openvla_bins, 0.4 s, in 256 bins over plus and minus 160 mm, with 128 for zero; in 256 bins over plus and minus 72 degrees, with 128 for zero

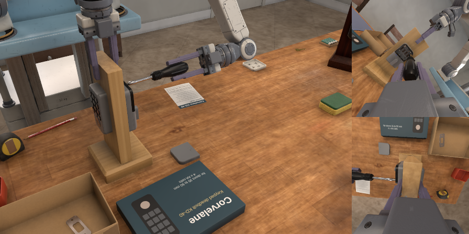R -163 -106 753, 0 80 60, -85 32 -42, 35. L -7 -127 879, -86 32 -41, -29 -95 -13, 33. Camera 649, -1 -80 -60

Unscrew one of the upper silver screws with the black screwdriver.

128 128 128 128 128 128 80 126 128 130 53 155 92 73
